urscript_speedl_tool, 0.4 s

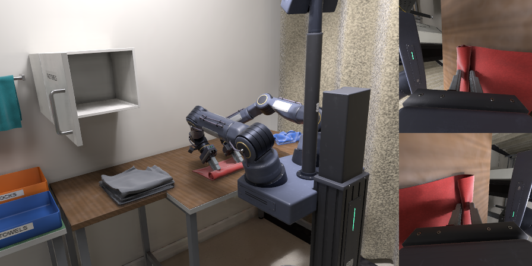R 186 634 1559, 43 67 -61, 39 -74 -54, 19. L 56 633 1465, 44 66 -61, -39 75 54, 19. Base. Camera 665, -2 28 96, 100 6 0

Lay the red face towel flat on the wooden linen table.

speedl(in_tool([-0.002, 0.005, -0.060, 0.44, 0.01, 0.01]), a=5) # right
rq_move(210) # right
speedl(in_tool([0.001, -0.006, -0.061, -0.46, -0.01, 0.00]), a=5) # left
rq_move(210) # left
set_base([0.000, 0.000, 0.000])
